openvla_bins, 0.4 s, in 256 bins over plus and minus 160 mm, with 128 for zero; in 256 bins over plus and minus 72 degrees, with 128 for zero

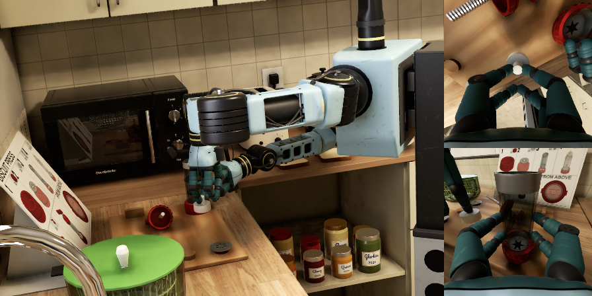R -65 104 1607, -80 35 -50, -57 -17 80, 42, tips 19 -29 130, 19 30 131, -19 30 131, -19 -29 131. L -33 116 1479, 9 96 27, 33 -28 90, 10, tips 19 12 130, 19 -14 131, -19 -6 127, -19 5 127. Base. Camera 589, -10 -96 -26

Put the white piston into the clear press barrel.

128 128 128 128 128 128 63 128 128 128 128 128 128 128 128 128 128 128 128 116 63 146 128 128 128 0 128 127 128 128 128 128 128 128 128 128 128 128 128 128 128
